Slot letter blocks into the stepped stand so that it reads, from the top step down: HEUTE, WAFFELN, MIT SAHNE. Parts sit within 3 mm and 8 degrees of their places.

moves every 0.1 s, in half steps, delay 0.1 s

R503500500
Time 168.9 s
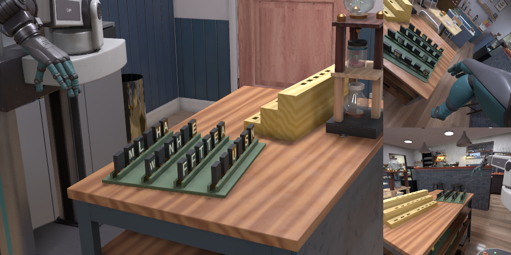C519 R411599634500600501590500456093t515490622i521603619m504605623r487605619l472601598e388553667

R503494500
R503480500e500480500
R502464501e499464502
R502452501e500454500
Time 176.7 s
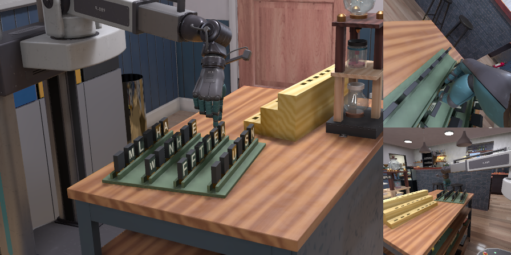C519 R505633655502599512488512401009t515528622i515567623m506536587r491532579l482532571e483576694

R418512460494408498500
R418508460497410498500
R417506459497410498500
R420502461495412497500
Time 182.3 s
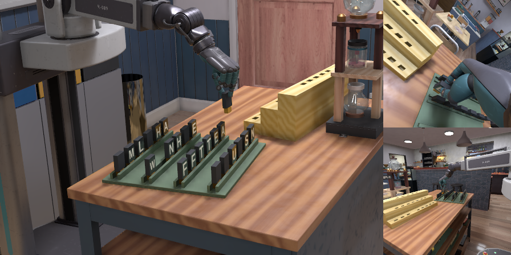C519 R524624696498600500584502445000t515537622i516559622m507533571r492528565l483531557e482570726

R581500583501508496500
R570502571501508496500
R549508552
R530516531500502500500
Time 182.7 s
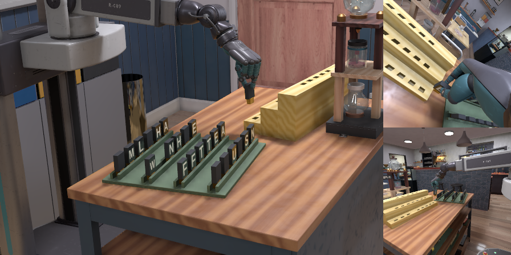C519 R540624713500600499580500440000t515537622i516559622m507533571r492528565l483531557e494571739

R514536512
R505552503
R501548498501500498500
R500530497
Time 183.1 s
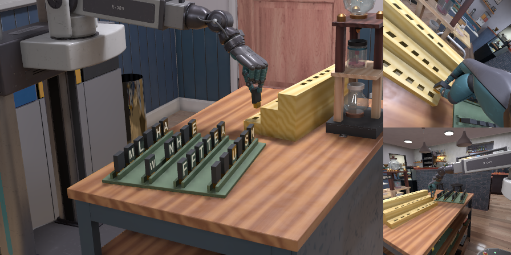C519 R542632716500600499580500440000t515537622i516559622m507533571r492528565l483531557e495578741

R500514497
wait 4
R500500497
hold
R500500497
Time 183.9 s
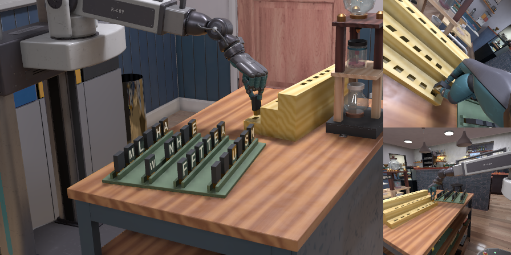C519 R542635716500600499580499440000t515537622i516559622m507533571r492528565l483531557e495580740

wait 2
R501502498502500504500
R500506500505500506500
R500508500507498507500
R498506499507498507500
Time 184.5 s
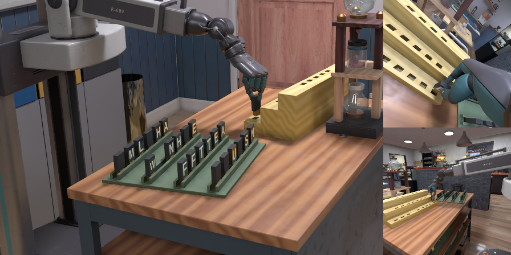C519 R542636716497600502580503440000t515537622i516559622m507533571r492528565l483531557e497580739

hold
R501500498
hold
hold
hold
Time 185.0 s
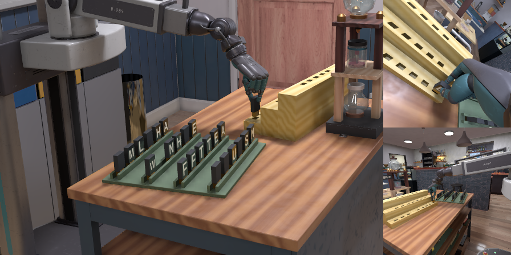C519 R542636716495600504580507441000t515537622i516559622m507533571r492528565l483531557e497579738

hold
R501502498
R501506498
R501510498
R500512497
R500512497
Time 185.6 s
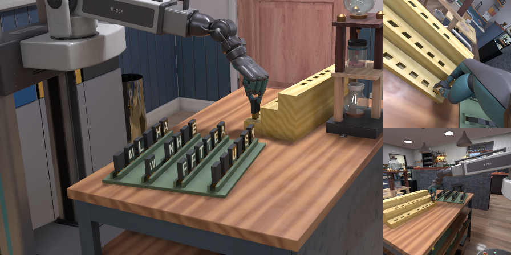C519 R542638716495600504580507441000t515537622i516559622m507533571r492528565l483531557e498581738

R501512498
R501512498
R501512498
R501512498
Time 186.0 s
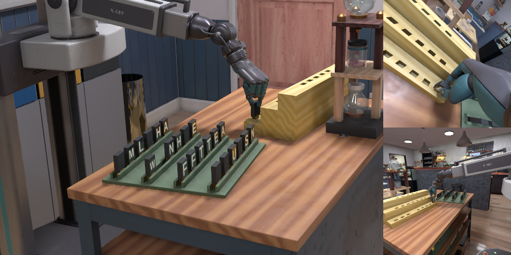C519 R542640716495600504580507441000t515537622i516559622m507533571r492528565l483531557e498583738

R500512500
R500510500
hold
hold
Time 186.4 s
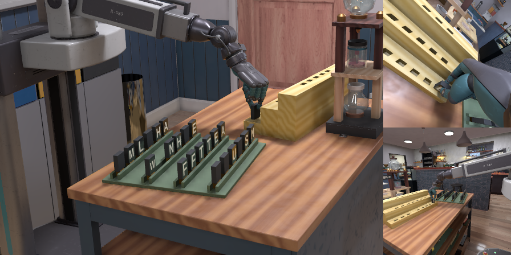C519 R542642716495600504580506440000t515537622i516559622m507533571r492528565l483531557e498584738

R501500498
hold
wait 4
Rt501509497i501494498r500500499l501500500
Rt501500500i500499500r500500501l501500500
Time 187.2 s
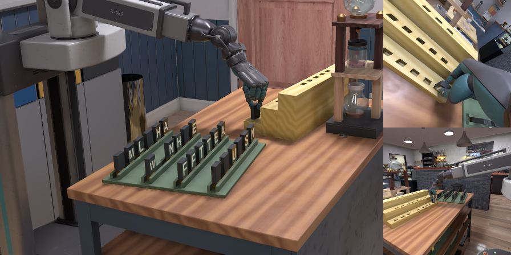C519 R542642716495600504580507441000t515537622i516559622m507533571r492528565l483531557e498584738

Rt500499500i500499500r499500500l500500501
Rt500499500i500499500r500500499l500500501
Rt500499500i500501500r500500499
Rt500499500
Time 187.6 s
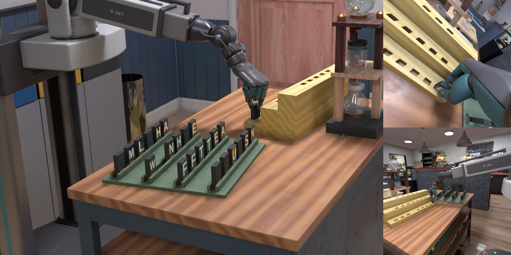C519 R542642716495600504580507441000t515535622i516561622m507533571r492528565l483531557e498584738

Rt500495500i499505501m500500501r500500501
Rt500494500i499505501m500500503r500500504l500500502
Rm500500508r499502509l500500509
Ri500501500m500502512l500500506
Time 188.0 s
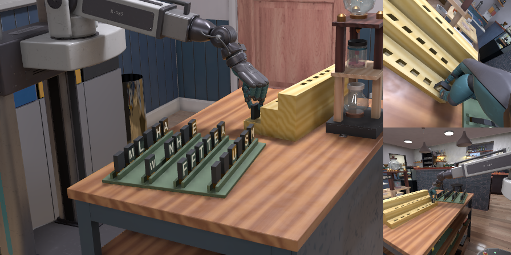C519 R542642716495600504580507441004t515530622i515566623m507533573r492528568l483531558e498584738

Rr500501504l500501507
Rm500502505r500501503
R501496498m500501503r500501503
R502486497m499502503r500501503l499500502
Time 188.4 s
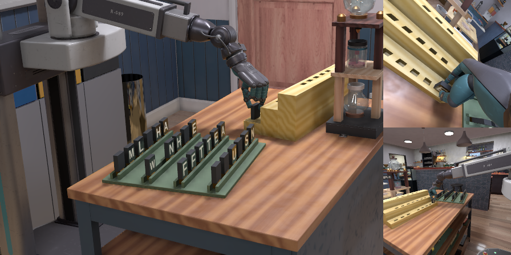C519 R542642716495600504580507441006t515529622i515566623m507535583r492530575l483531566e498584738

R497470493500504500500t501496500i500505501l499501502
R491454489500512500500t501494500i500506501m500501502l500501504
R477456477500528500500
R461472461500548500500t500497500
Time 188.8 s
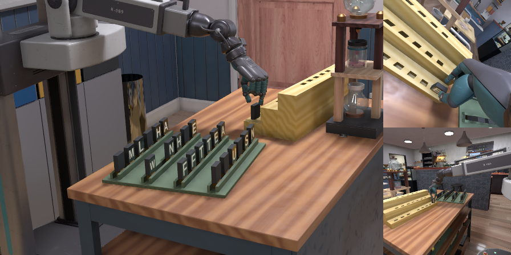C519 R541634715495600504576506435014t515525622i515571623m506536586r492531578l482532569e497577738

R446490445500570500500l500500501
R435498433500586500500
R426500424499596502500
R421500421499600502500
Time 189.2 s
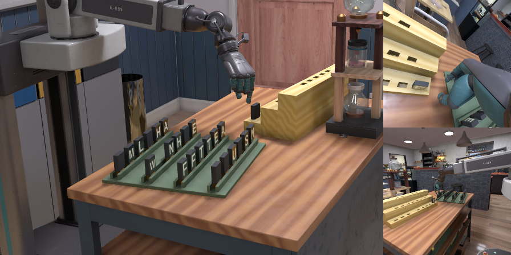C519 R529632703499600507533507406016t515523622i515572623m506536587r492531578l482532570e495576735

R421500421499602502500
R421502421499604502500
R421502421500604503500
R421502421499602504500
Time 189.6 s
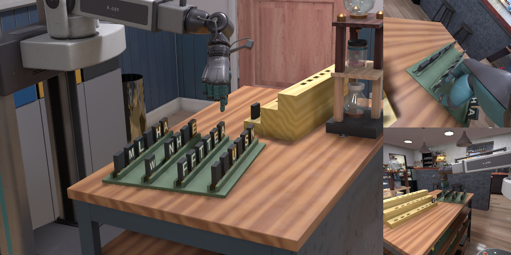C519 R512632687504600506460507409016t515523622i515572623m506536587r492531578l482532570e497576721

R421502421499602504500
R420502422500602503500
R420502422500602503500t500505500i500496500
R422502423500600503500t500506499i500491499m500500499
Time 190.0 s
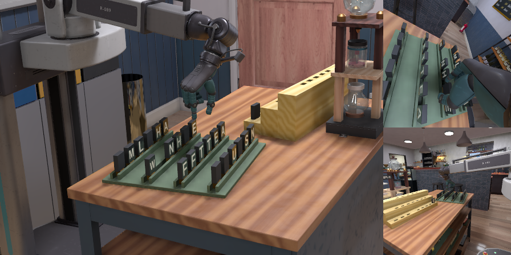C519 R495632670506600502409507460016t515523622i515572623m506536587r492531578l482532570e497576696

R427502427500596503500t500502500i500497500m499500500
R435500433500586503500t500501500
R449504447502566501500i500502500
R465514463502544501500
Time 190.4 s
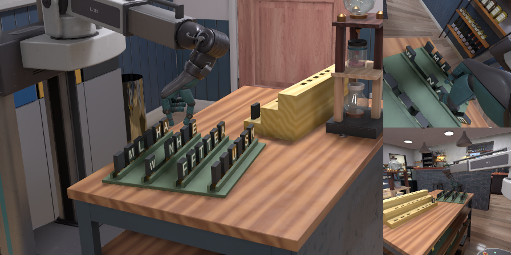C519 R481632655505600498403505525010t515527622i515567623m506536587r492531578l482532570e489577670

R481520482502524501500m501500500
R493520493
R500514497500502500500
hold
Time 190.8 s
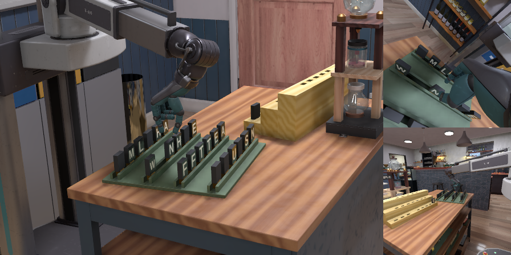C519 R477636652505600498408505540010t515527622i515567623m506537587r492531578l482532570e487580665

hold
R502500501
hold
hold
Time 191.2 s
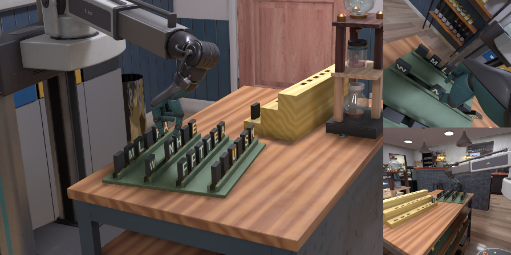C519 R477636652505600498408505540010t515527622i515567623m507537587r492531578l482532570e487581665

hold
R502500501
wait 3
R503508500
R504516501t500502500i500501500
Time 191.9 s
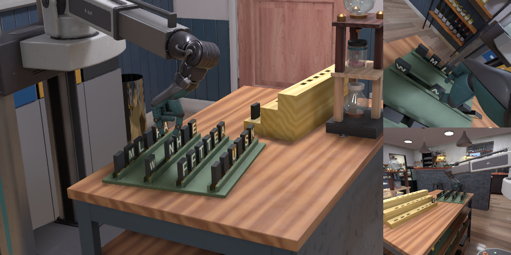C519 R477636652505600498408505540010t515527622i515567623m507537587r492531578l482532570e487581666

R504528501t500506500i500498500
R503536500500498500500i500498500
R500532500t500505500
R500522500t499505500i500497500
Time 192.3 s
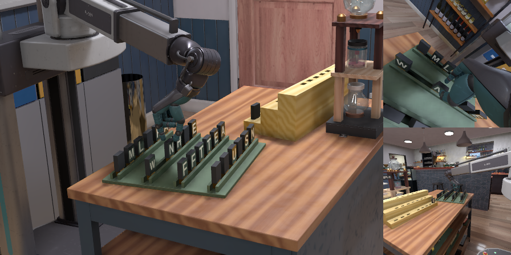C519 R478643652505600498408505539004t516532622i515566623m507536587r492531578l482532570e488587666

Ri500497500
Rt499504500i500497500
Rt500504500i501496500
Rt501505500i501495499
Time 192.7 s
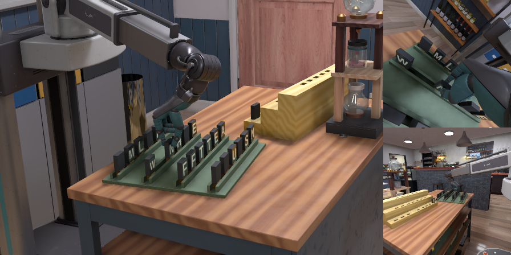C519 R477644652505600498408505539000t515537622i516563622m507536587r492531578l482532570e488588666

Rt500503499i500497500
Rt501508496i501492498m500499498r500499497l500500499
Rt502514494i502487497m500498496r500499496l501499496
Rt502515493i502485496m500498496r500499496l502499496
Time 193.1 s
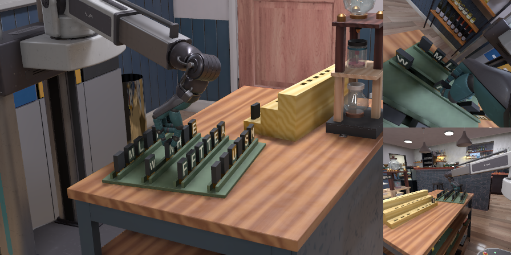C519 R477644652505600498408505539000t515538622i516562622m507536586r492531577l482532569e488588666

Rm500498496r500499496l502500496
Rt502516494m500498496r500499496l502500496
Rt502515494i503485496m500498496r500499496l501499496
Rm500499496r500499496l500499496
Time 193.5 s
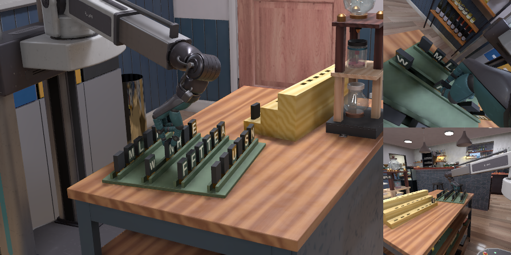C519 R477644652505600498408505539000t515538622i516561622m506534582r492530573l484531563e488588666

Ri502485496m500499496r500499496l500499496
R501494498i501486496m500499496r500499496
R503482500m500499496r500499496l500500498
R503456502500498500500m500499496r500499496
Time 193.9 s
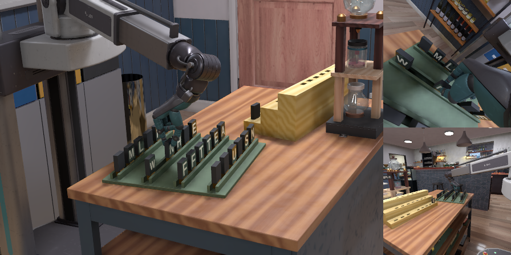C519 R477644652505600498408505539000t515538622i516560622m506533577r492528568l484530559e488586666

R507430507500494500500m500499496l500501499
R517410517500480500500m500499496r500500497
R532402532499462502500
R552420551499440502500m500500497r500501498l501500500
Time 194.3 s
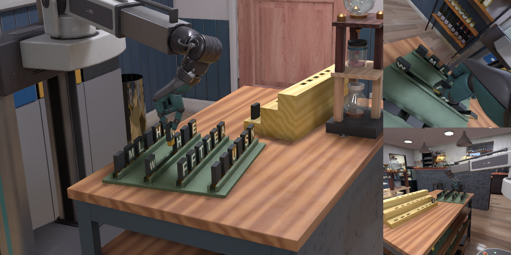C519 R480628655505600499404505529000t515538622i516560622m507532572r492528565l483531557e491571673

R567446569500422503500
R577472578500410503500
R582490582499404502500
R585498584499402502500
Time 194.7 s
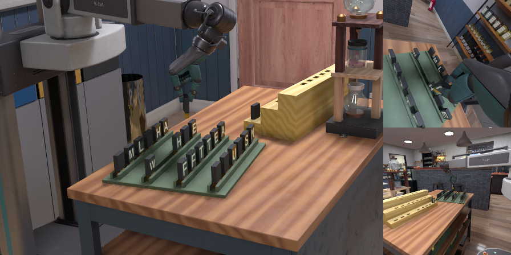C519 R494617670504600501404504471000t515538622i516560622m507532570r492528565l483531557e500565701

R584500586499402502500
R584502586499402502500
R584502586498400499500
R584502586498400499500
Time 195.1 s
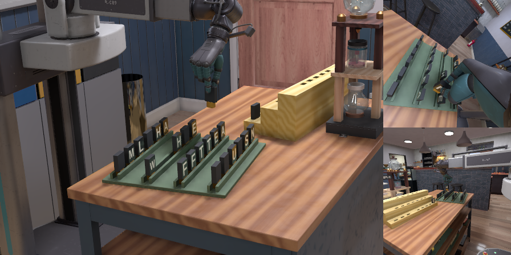C519 R512617688500600502448502415000t515538622i516560622m507532570r492528565l483531557e501565728

R584500586498402499500
R584500583500402497500
R585502584500400497500
R580504581500404497500
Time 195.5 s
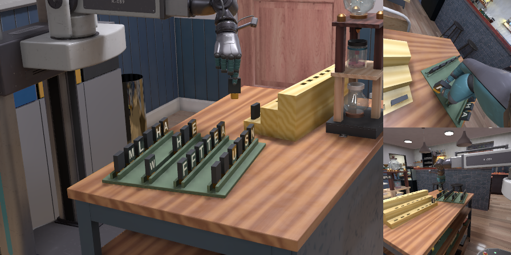C519 R529617707498600500518501402000t515538622i516560622m507532570r492528565l483531557e498565744

R577510575501410498500
R566530563502424497500
R552554548502440497500
R533572530502462497500
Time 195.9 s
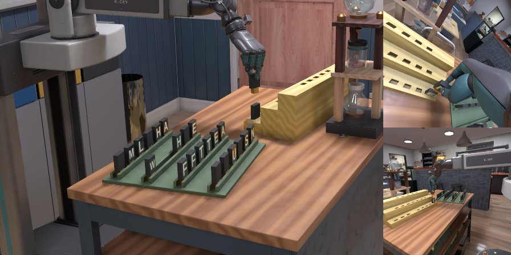C519 R544622722498600499572500430000t515538622i516560622m507532570r492528565l483531557e499570748

R517576514502482497500
R508560503502494497500
R501534498
R500514497
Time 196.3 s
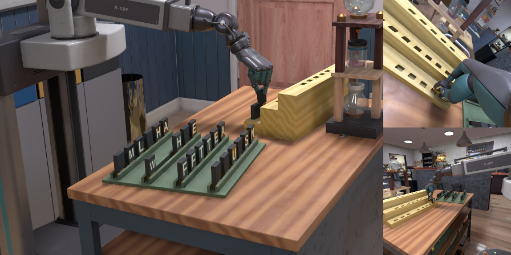C519 R547635726500600499580499440000t515538622i516560622m507532570r492528565l483531557e500580748

hold
hold
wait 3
R501502496
hold
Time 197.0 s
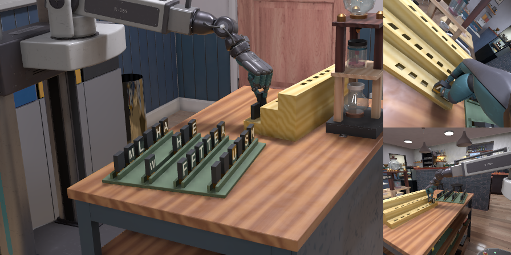C519 R547636725500600499580499440000t515538622i516560622m507532570r492528565l483531557e500581748

R500500497
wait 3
R500502500
R499506502
R500510500
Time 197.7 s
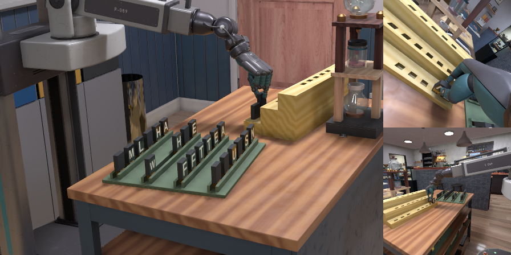C519 R547637725500600499580499440000t515538622i516560622m507532570r492528565l483531557e499581748

R501510498
R501512498
R501512498
R501512498
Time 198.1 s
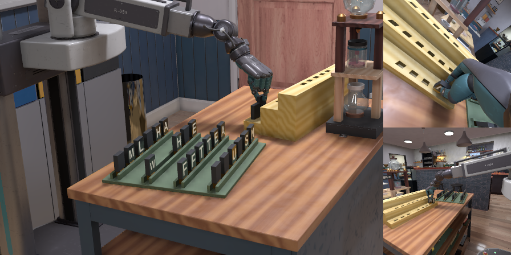C519 R547639726500600499580499440000t515538622i516560622m507532570r492528565l483531557e500583748

R500510497
R500512497
R501512498
R501512498
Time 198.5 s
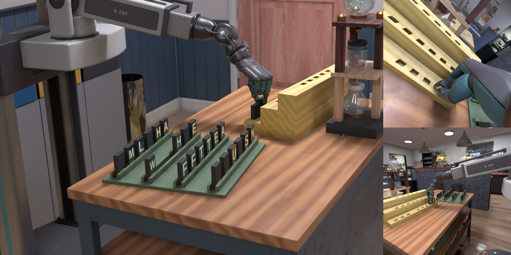C519 R547641725500600499580499440000t515538622i516560622m507532570r492528565l483531557e500585748

R501510498
hold
R501500498
hold
hold
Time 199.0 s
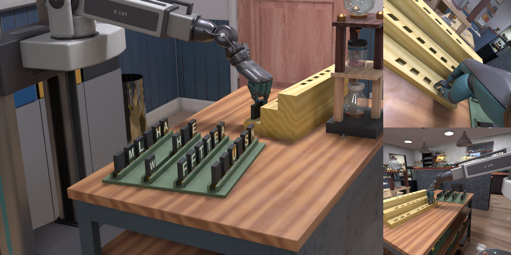C519 R547642725500600499580499440000t515538622i516560622m507532570r492528565l483531557e500586747

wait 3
Rt500510496i501492498
Rt500502500i500499500r500500499
Rt500499500i500501500r500500501
Rr499500500
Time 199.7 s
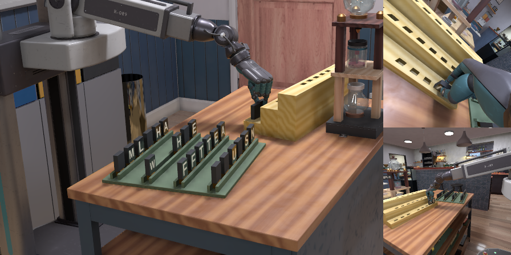C519 R547642725500600499580499440000t515537622i516561622m507532570r493528565l484531557e500586747

Rt500499499i500501500r500500499
Rr500500499
Rt500496500i499504501
Rt501493500i499507501m500500505r499501504l500500506
Ri499505500m500502511r499501506l499500505
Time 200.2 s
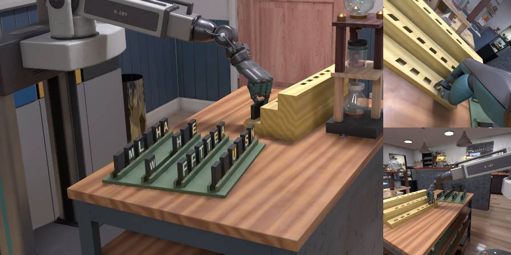C519 R547642725500600499580499440001t515532622i515565623m507532571r492528566l483531558e500586747

Rt500497500i500501500m500502508l499501509
R501496498m500501504r500501503l500501505
R502490497i500499500m500501503r500501503
R501478496500502500500t500496500i500504500m500501503r500501503l500501502
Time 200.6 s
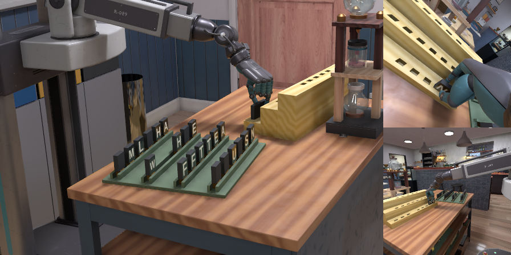C519 R548641725500600499580499440006t515529622i515567623m507534580r492530573l483531565e500585747

R495460494500506500500t500494500i500505500m500501503r500501503l500501502
R482454490502518501500i500505500m500501503r500501503l500501502
R465464483502536501500m500501503r499501503l500501505
R448482473502554501500m500501503
